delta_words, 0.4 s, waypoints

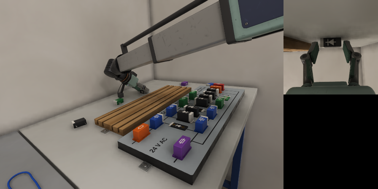R -16 239 862, 56 65 52, -68 0 74, 57. Base. Camera 256, -3 30 95, 100 9 0

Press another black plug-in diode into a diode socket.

R right 1 down 2 away 1 tipaway 0 close 27
